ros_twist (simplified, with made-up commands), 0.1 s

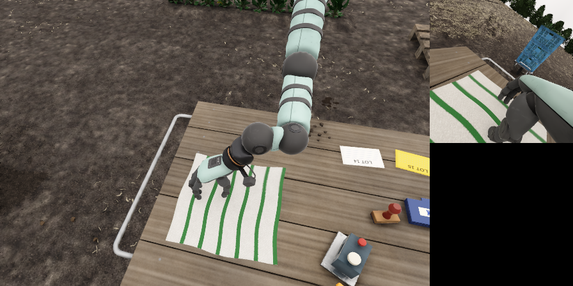R 664 -182 930, 11 2 -99, 21 -98 0, 56, tips 15 12 124, 24 82 126, 5 83 125, -14 82 122, -36 83 110. Camera 1002 -68 1606, -60 -17 -78, -24 97 -3

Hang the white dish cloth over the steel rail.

twist: {linear: {x: 0.000, y: 0.000, z: -0.038}, angular: {x: 0.00, y: 0.00, z: 0.00}}
gripper: {position: 0.056}
thumb: {thumb_x: 0.000, thumb_y: 0.000, thumb_z: 0.000}
index: {index_x: 0.000, index_y: 0.000, index_z: 0.000}
middle: {middle_x: 0.000, middle_y: 0.000, middle_z: 0.000}
ring: {ring_x: 0.000, ring_y: 0.000, ring_z: 0.000}
little: {little_x: 0.000, little_y: 0.000, little_z: 0.000}
